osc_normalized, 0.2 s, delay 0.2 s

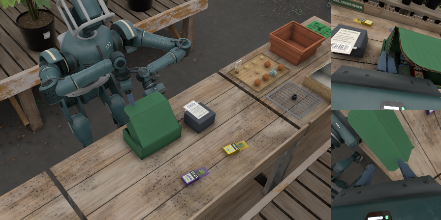R 449 -44 241, 21 11 -97, 88 -46 14, 66. L 507 115 120, 90 -4 -44, -4 -100 1, 2. Base. Camera 1431 -716 1382, -52 47 -72, 65 76 2

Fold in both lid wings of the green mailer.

[0.079, 0.092, -0.009, -0.072, 0.075, 0.187, -0.21, 0.000, 0.000, 0.000, 0.000, 0.000, 0.000, 1.00, 0.000, 0.000, 0.000]
